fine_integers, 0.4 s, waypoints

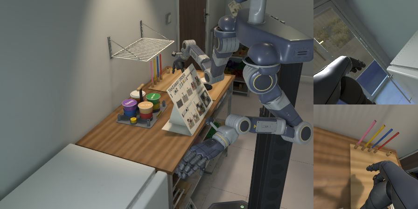R 246 -722 174, -4 11 -99, 46 -88 -12, 80, tips 12 -18 120, 22 109 123, 6 45 62, -10 43 56, -22 42 51. L 360 388 287, 43 25 -87, -75 -43 -50, 96, tips 15 12 123, 21 -106 124, 4 -106 125, -13 -107 122, -28 -104 102. Base. Camera 506 1201 1009, -4 -88 -48, -100 8 -5
24556,-72200,17389,-29405,-7126,198,7978,1197,-1776,12047,2166,10905,12294,609,4499,6241,-971,4326,5607,-2233,4222,5115,35992,38772,28671,-23053,13376,-3551,9600,1504,1200,12308,2110,-10567,12423,401,-10620,12530,-1255,-10690,12154,-2814,-10437,10222,0,0,0

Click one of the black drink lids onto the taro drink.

13134,-79899,15971,-29948,-6040,413,7980,1210,-1856,12049,2177,11043,12269,607,4501,6233,-978,4335,5596,-2206,4231,5119,35962,38752,28716,-23052,13368,-3562,9600,1501,1198,12309,2112,-10565,12424,401,-10618,12530,-1257,-10691,12154,-2816,-10435,10223,5,2,2
